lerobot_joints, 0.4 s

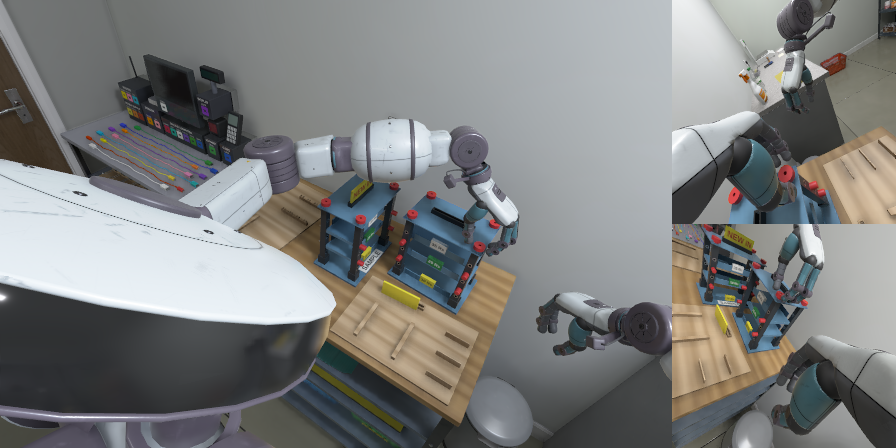R joints 119 59 -111 101 99 -40 -10, 732 -243 197, 1 0 -100, 67 74 1, 31, tips 22 32 153, 33 84 154, 9 83 154. L joints 100 30 -74 81 97 -68 -25, 790 -3 274, -2 1 -100, -29 96 2, 35, tips 21 -29 153, 34 -85 155, 9 -85 155. Torso joints 514. Base. Camera 68 -180 890, 54 51 -67, 72 -69 5
{"right_j1.pos": 118.7, "right_j2.pos": 58.6, "right_j3.pos": -110.8, "right_j4.pos": 101.2, "right_j5.pos": 99.1, "right_j6.pos": -40.3, "right_j7.pos": -9.6, "right_grip.pos": 26, "right_thumb_x.pos": 21.8, "right_thumb_y.pos": 32.0, "right_thumb_z.pos": 152.7, "right_index_x.pos": 33.4, "right_index_y.pos": 83.5, "right_index_z.pos": 154.5, "right_middle_x.pos": 9.3, "right_middle_y.pos": 83.1, "right_middle_z.pos": 154.2, "left_j1.pos": 100.0, "left_j2.pos": 29.8, "left_j3.pos": -74.2, "left_j4.pos": 81.4, "left_j5.pos": 96.5, "left_j6.pos": -67.8, "left_j7.pos": -24.8, "left_grip.pos": 30, "left_thumb_x.pos": 21.1, "left_thumb_y.pos": -29.3, "left_thumb_z.pos": 153.2, "left_index_x.pos": 33.7, "left_index_y.pos": -84.9, "left_index_z.pos": 154.7, "left_middle_x.pos": 8.8, "left_middle_y.pos": -85.4, "left_middle_z.pos": 154.7, "t1.pos": 513.9, "forward.pos": 0.0, "left.pos": 0.0, "turn_left.pos": 0.0}

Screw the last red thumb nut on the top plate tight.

{"right_j1.pos": 118.7, "right_j2.pos": 58.5, "right_j3.pos": -110.9, "right_j4.pos": 101.2, "right_j5.pos": 99.0, "right_j6.pos": -40.3, "right_j7.pos": -9.5, "right_grip.pos": 26, "right_thumb_x.pos": 21.7, "right_thumb_y.pos": 32.2, "right_thumb_z.pos": 152.6, "right_index_x.pos": 33.4, "right_index_y.pos": 83.4, "right_index_z.pos": 154.5, "right_middle_x.pos": 9.3, "right_middle_y.pos": 83.1, "right_middle_z.pos": 154.2, "left_j1.pos": 102.7, "left_j2.pos": 33.1, "left_j3.pos": -79.6, "left_j4.pos": 93.8, "left_j5.pos": 71.6, "left_j6.pos": -64.2, "left_j7.pos": 24.8, "left_grip.pos": 29, "left_thumb_x.pos": 21.3, "left_thumb_y.pos": -29.8, "left_thumb_z.pos": 153.4, "left_index_x.pos": 33.8, "left_index_y.pos": -85.7, "left_index_z.pos": 154.7, "left_middle_x.pos": 8.7, "left_middle_y.pos": -85.1, "left_middle_z.pos": 154.9, "t1.pos": 513.8, "forward.pos": 0.0, "left.pos": 0.1, "turn_left.pos": 0.0}
